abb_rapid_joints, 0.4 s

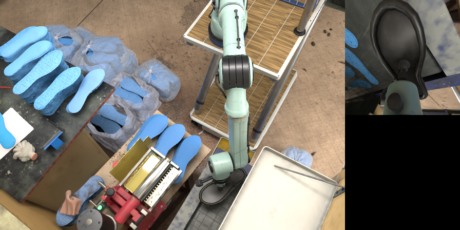R joints -29 72 5 87 -19 6 -105, 834 234 179, 20 17 -97, -43 -87 -24, 0. Camera 1135 333 1475, -34 -32 -88, -54 83 -10
MoveAbsJ [-28.7,72.5,5.1,86.8,-18.7,6.4,-105.1], vmax, fine, tool0;
g_MoveTo 0.0;

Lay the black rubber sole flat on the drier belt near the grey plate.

MoveAbsJ [-22.7,81.5,15.6,70.2,-28.1,18.9,-117.4], vmax, fine, tool0;
